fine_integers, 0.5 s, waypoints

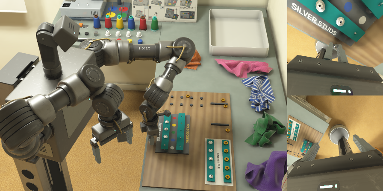R 372 -212 456, 0 0 -100, -50 -86 0, 110. L 335 222 36, 0 0 -100, 56 -83 0, 16. Base. Camera 790 -994 1452, -28 70 -66, 94 35 -3
37238,-21162,45607,-30326,8203,-43,11000,33542,22179,3573,29990,9239,18,1625,0,0,0

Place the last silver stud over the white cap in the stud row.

37201,-21181,45602,-30324,8202,-44,11000,38408,21688,7519,30001,9235,19,1393,15,1,-3
